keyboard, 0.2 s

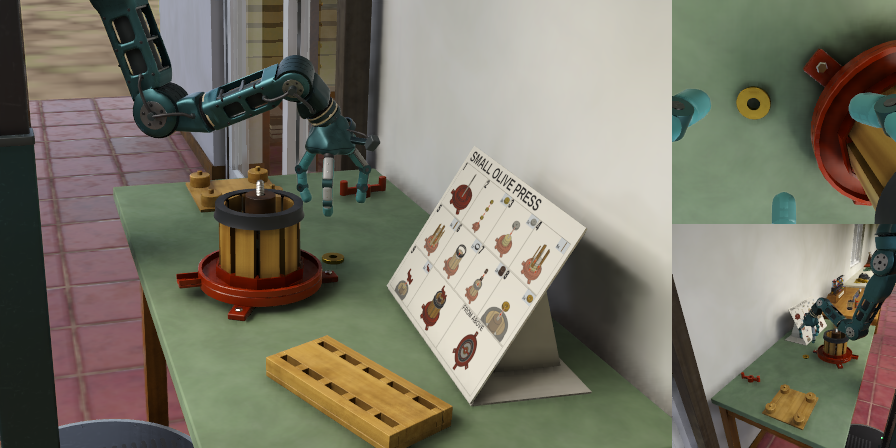R 5 584 1703, 2 100 -5, -90 0 -43, 98, tips 0 -62 153, 49 28 153, -46 27 153. Base. Camera 723, 1 35 94, 100 -3 0

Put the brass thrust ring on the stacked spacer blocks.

> d7 f44 w19 i1 e2 j1 x18 thumb 0 5 0 index -6 -4 0 middle 6 -3 -3
